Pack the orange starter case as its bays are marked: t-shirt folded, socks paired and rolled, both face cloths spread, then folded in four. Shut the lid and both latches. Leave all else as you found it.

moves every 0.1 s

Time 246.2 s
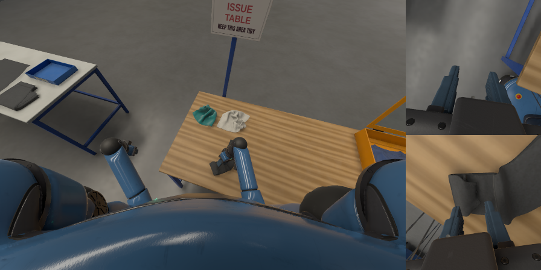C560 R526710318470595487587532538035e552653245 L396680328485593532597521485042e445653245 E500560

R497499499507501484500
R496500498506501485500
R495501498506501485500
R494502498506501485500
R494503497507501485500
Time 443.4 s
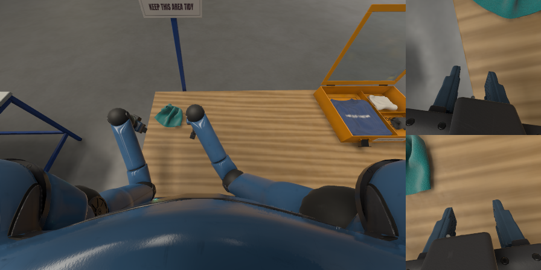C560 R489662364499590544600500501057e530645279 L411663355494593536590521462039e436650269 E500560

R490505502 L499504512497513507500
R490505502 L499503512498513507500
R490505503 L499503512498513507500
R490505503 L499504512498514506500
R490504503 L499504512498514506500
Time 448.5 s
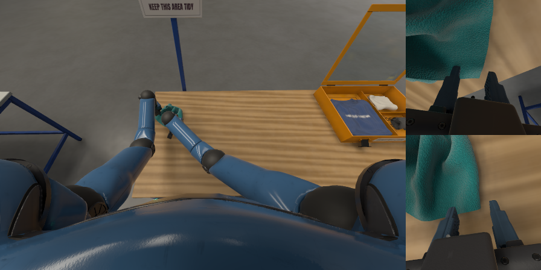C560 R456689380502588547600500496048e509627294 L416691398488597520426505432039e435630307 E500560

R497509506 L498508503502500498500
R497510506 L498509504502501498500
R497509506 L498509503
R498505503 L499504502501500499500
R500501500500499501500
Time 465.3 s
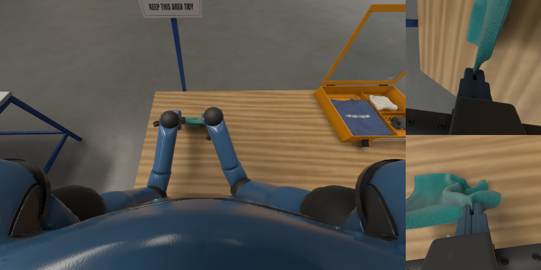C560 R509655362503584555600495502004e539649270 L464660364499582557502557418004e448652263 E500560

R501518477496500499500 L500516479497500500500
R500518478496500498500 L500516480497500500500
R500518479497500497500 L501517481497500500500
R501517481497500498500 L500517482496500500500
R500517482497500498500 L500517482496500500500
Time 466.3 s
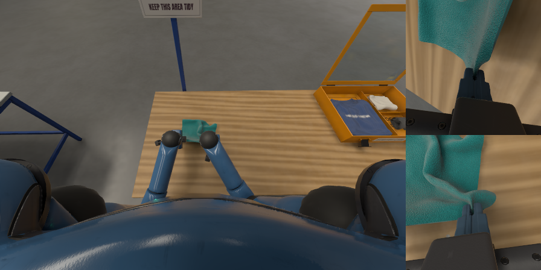C560 R509674341510589545599488502004e546653254 L464678345500588547502547412004e443653245 E500560

R501516482497500496500 L500516482495500500500
R501516481497501496500 L500515482495500500500
R500515481496501496500 L500514482494500500500
R501515481496501497500 L501514482494500500500
R501514482497500497500 L501513481494500500500
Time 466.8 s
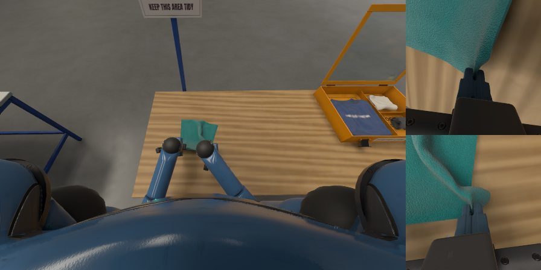C560 R510683330517590539598481502004e549653249 L465687334500593537502537407004e441653239 E500560

R501514482497500496500 L500513481493500500500
R500513481497501496500 L500512481493500500500
R500513481497501497500 L500511481493500500500
R500513481497501497500 L500511481492500500500
R500512481497501497500 L501510481491500500500
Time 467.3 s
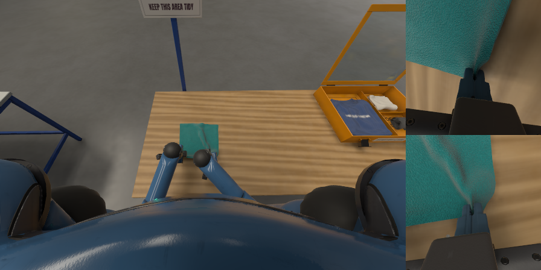C560 R510691320523591534597475502004e553653245 L465694324500597525502525403004e440653235 E500560

R500511482497501497500 L501509483492500500500
R500507489498500498500 L500506489495500500500
hold
hold
hold
hold
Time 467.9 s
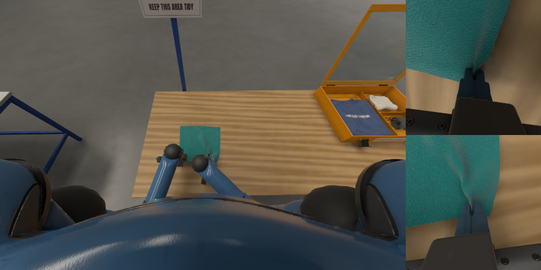C560 R510694315526591532596472502004e554653244 L465696319500598518502518402004e439652234 E500560

R500501500498500505500
R501501499496500511500
R501502499495500513500
R501502499496500513500
R500502500496500514500
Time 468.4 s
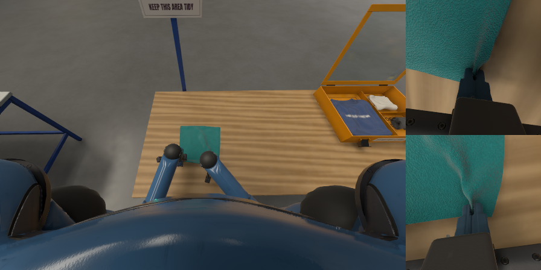C560 R510694315509596526599490503004e557653241 L465696319500598518502518402004e439652234 E500560

R500503500496501514500
R500503500496501514500
R500503500496501513500
R500503500498500509500
hold
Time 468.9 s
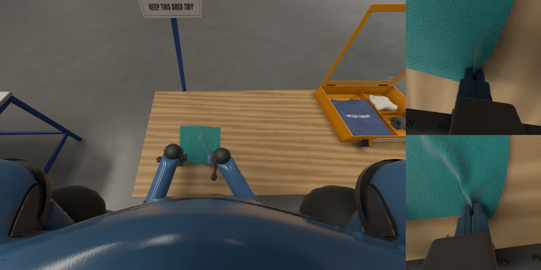C560 R510695315487597519599513502004e558653236 L465696319500598518502518402004e439652234 E500560

R500500500
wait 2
R500501500
hold
R500502500
R500502500499500500510
R502501500499500500509
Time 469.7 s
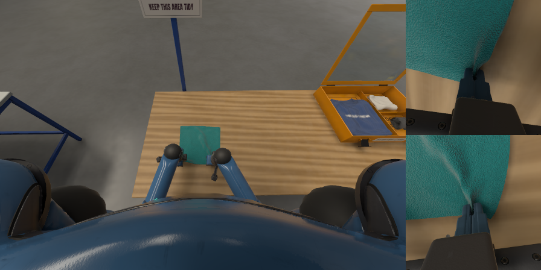C560 R510696315486597519599514502004e558653235 L465696319500598518502518402004e439652234 E500560

R504502500500500500515
R504501500
R504500500500500500512
R504501500
R504501500500500500513
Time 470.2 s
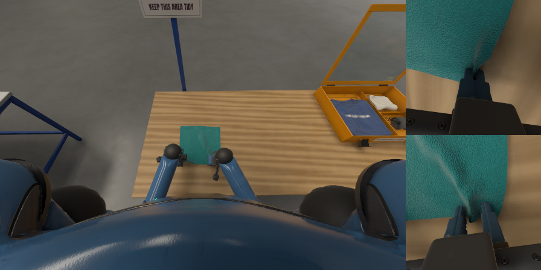C560 R512696315486597519599514502026e558652234 L465696319500598518502518402004e439652234 E500560

R504501500
R504502500500500500506
R504502500
R504503500500500500507
R504503500
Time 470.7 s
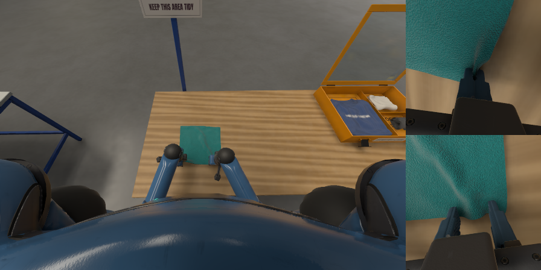C560 R514696315486597519599514502044e558652233 L465696319500598518502518402004e439652234 E500560

R505503500500500500507
R505503500
R504504500
R503504499
R502503499
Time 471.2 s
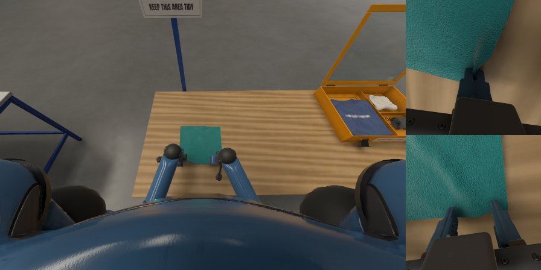C560 R516696315486597520599514502051e559652233 L465696319500598518502518402004e440652234 E500560

hold
hold
R505503500499501500500
R508503500
R507503500499500501500 L500500500499499500500
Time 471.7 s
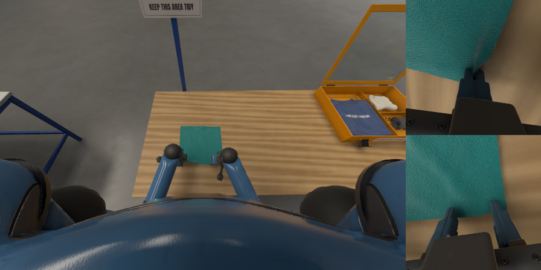C560 R518696315486597519599514501051e558652232 L465696319500598518502518402004e440652234 E500560

R506503500 L500499500499499500510
L500499499500500500505
R503502499 L501499498500500500519
R502500499 L501499495
R501499500 L500498493499500500526
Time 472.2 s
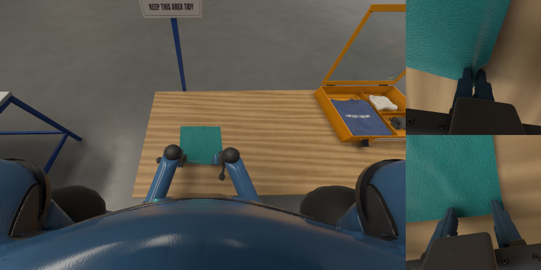C560 R519695315486597518599514501052e558652231 L465696317500598518502518402009e439652233 E500560

R501497500 L500498493
R501495500 L500497493500500500529
R501492501501497499500 L500496492501500500500
R501489503502495497496 L500495491502500500500
R502487505502492496500 L500494493502500500500
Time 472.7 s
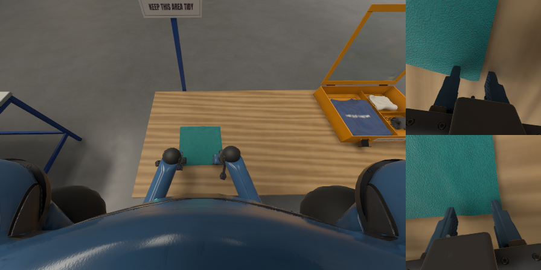C560 R520692315487597519599512506052e558652232 L465694313500598519502519402039e437651229 E500560

R502487507502490495495 L500493495502500500500
R502489508502489495500 L500492498
R502490508501489495500 L500491502
R502491509501489496500 L500490505
R501492510501489496500 L500489507
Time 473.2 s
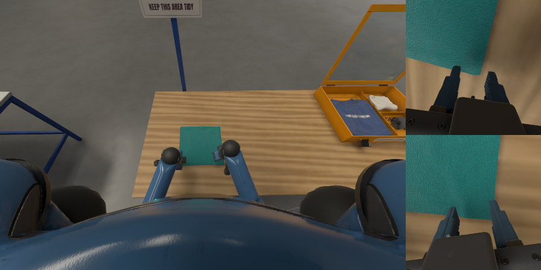C560 R521686320492598520596503528047e555653237 L465689313500598521502521402039e437651229 E500560

R501493511501488495497 L500488510499500500500
R501493512501487495500 L500487513
R501494514501487495500 L499486515498500500500
R501496514501488495500 L499486516497500500500
R501497509500492497500 L500491511
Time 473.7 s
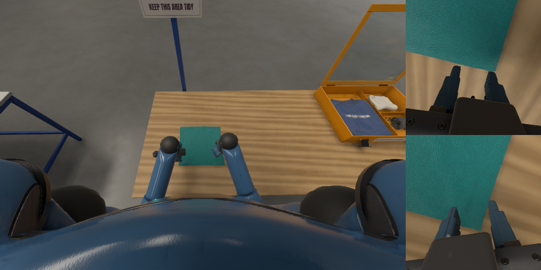C560 R521683327496598520587494549044e552653245 L465681321500598517502517402039e441653239 E500560

hold
hold
hold
hold
hold
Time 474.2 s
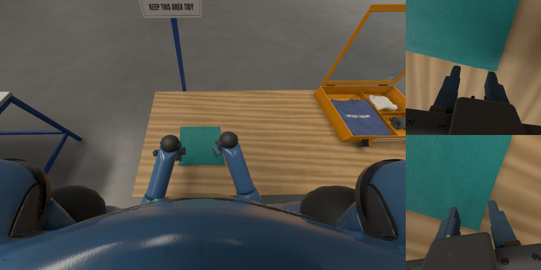C560 R521682327496598520586493550044e552653246 L465681321500599517502517402039e442653241 E500560

L500501501
hold
hold
hold
R500500509499493499500 L500500512
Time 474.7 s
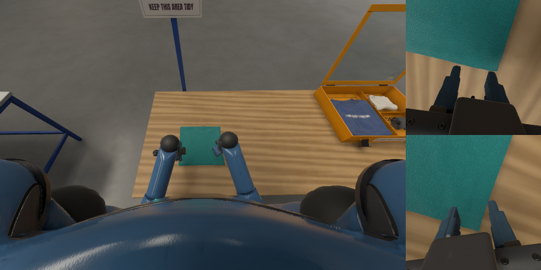C560 R521682327496598519586493551044e552653246 L465682322500599517502517402039e442653241 E500560

R500500519497486497500 L500500525499500500500
R500500523496484497500 L499500530498500500500
R501500523496484497497 L499500529497500500500
R501499522497485497500 L499499528
R501499521497485497500 L499498526498500500500
